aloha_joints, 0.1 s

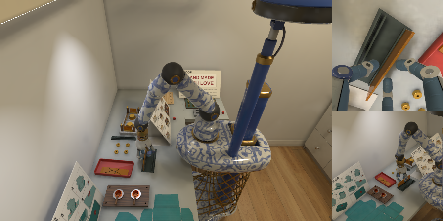R joints -20 34 -10 125 16 22 1, 417 71 56, -1 0 -100, 100 -6 -1, 33, tips 0 -25 147, 21 12 147, -21 12 147. Torso joints 578. Base. Camera 308 827 993, -1 -78 -62, -100 1 1
[-0.356, 0.599, -0.182, 2.188, 0.274, 0.384, 0.011, 0.23, 0.000, -0.025, 0.147, 0.021, 0.012, 0.147, -0.021, 0.012, 0.147, 0.578, 0.000, 0.000, 0.000]

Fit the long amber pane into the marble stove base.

[-0.346, 0.614, -0.171, 2.190, 0.280, 0.363, 0.004, 0.23, 0.000, -0.025, 0.146, 0.021, 0.012, 0.147, -0.021, 0.012, 0.146, 0.578, 0.000, 0.000, 0.000]
